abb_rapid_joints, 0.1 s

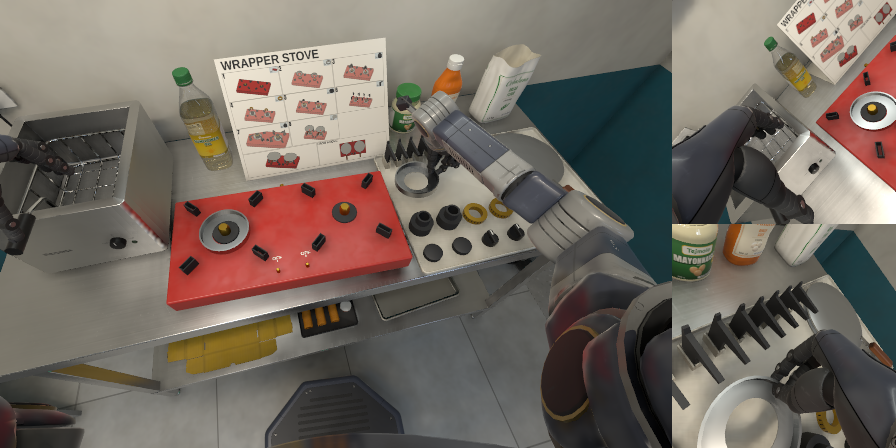R joints 34 62 -75 58 27 -82 83, 623 -326 67, -5 8 -100, 50 -86 -9, 0, tips 15 42 124, 23 53 125, 2 50 124, -10 41 57, -21 40 52. L joints 86 73 -57 108 80 -89 2, 422 381 312, 0 0 -100, -98 20 0, 96, tips 15 12 123, 21 -106 124, 4 -106 125, -13 -107 122, -28 -104 102. Torso joints 719. Base. Head -7 57. Camera 103 -8 666, 53 -7 -84, -12 -99 0
T_ROB_R: MoveAbsJ [34.5,61.5,-74.6,57.9,26.6,-82.0,83.5], vmax, fine, tool0;
T_ROB_R: g_MoveTo 0.0;
T_ROB_R: Set_thumb [15.2,41.8,124.0];
T_ROB_R: Set_index [23.4,52.8,125.5];
T_ROB_R: Set_middle [1.7,49.8,123.9];
T_ROB_R: Set_ring [-9.6,40.9,57.0];
T_ROB_R: Set_little [-21.4,40.5,52.1];
T_ROB_L: MoveAbsJ [86.2,72.8,-56.6,108.0,80.1,-89.3,2.0], vmax, fine, tool0;
T_ROB_L: g_MoveTo 96.0;
T_ROB_L: Set_thumb [15.1,12.0,123.1];
T_ROB_L: Set_index [21.1,-105.7,124.2];
T_ROB_L: Set_middle [4.0,-106.2,125.3];
T_ROB_L: Set_ring [-12.5,-106.9,121.5];
T_ROB_L: Set_little [-28.1,-104.4,102.2];
Set_torso [718.9];
Set_base [0.0,0.0,0.0];
Set_head [-6.9,57.3];

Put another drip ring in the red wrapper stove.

T_ROB_R: MoveAbsJ [35.2,63.3,-73.0,62.3,28.1,-86.1,81.4], vmax, fine, tool0;
T_ROB_R: Set_thumb [17.2,65.8,113.0];
T_ROB_R: Set_index [20.8,40.4,120.0];
T_ROB_R: Set_middle [4.7,39.8,118.1];
T_ROB_R: Set_ring [-10.1,41.4,56.5];
T_ROB_R: Set_little [-21.2,40.9,51.8];
T_ROB_L: MoveAbsJ [86.3,72.8,-56.6,108.1,80.1,-89.3,1.9], vmax, fine, tool0;
